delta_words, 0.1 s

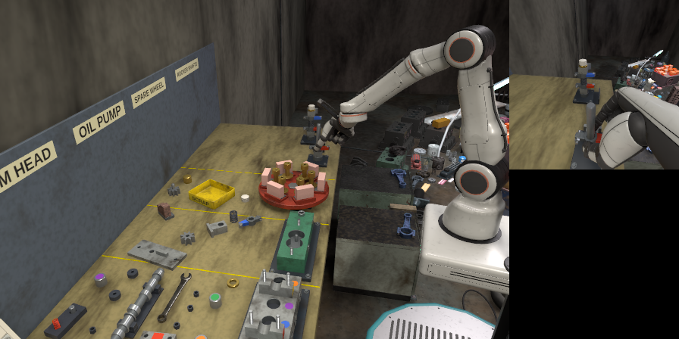R 240 660 1479, -48 84 23, 43 0 90, 11, tips 22 44 176, 22 88 178, 9 64 89, -15 61 79, -31 59 72. Camera 737, -2 46 89, 100 4 0

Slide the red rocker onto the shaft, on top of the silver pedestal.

R down 2 open 1t500499500i500501500m500500500r500500500l501500500
